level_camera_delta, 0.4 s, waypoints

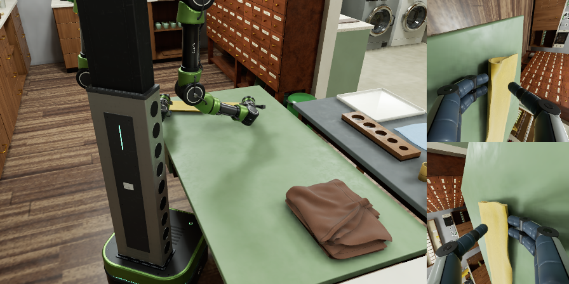R 179 847 1721, 6 60 80, -4 80 -60, 34, tips 0 -26 146, 12 25 147, -12 25 147. L -241 847 1749, 5 60 80, 4 -80 60, 34, tips 0 26 145, 12 -24 146, -12 -25 147. Base. Camera 1687, 0 52 85, 100 0 0

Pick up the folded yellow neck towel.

R497496467500500500501t500500500i500500500m500500500 L498495468500500500501t500500500i500500500m500500500 B500500500
